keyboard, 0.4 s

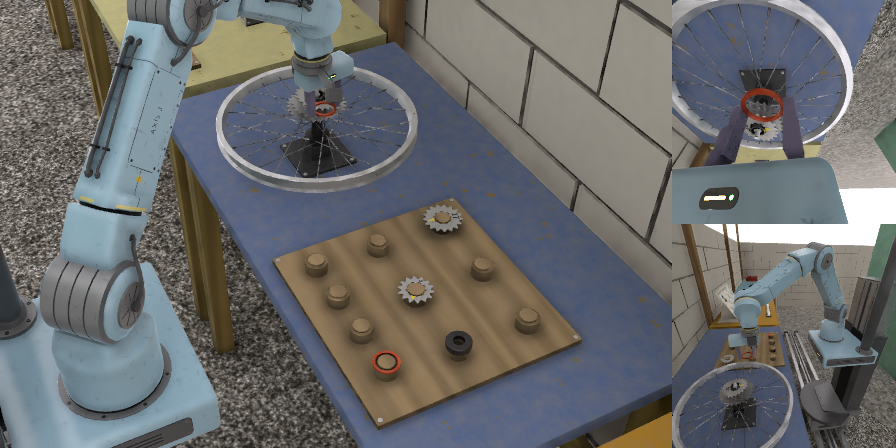R -47 946 1346, 0 100 0, -80 0 -60, 43. Base. Camera 1949, 0 67 74, 100 1 0

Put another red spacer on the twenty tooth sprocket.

> a15 f1 w84 e4 x9
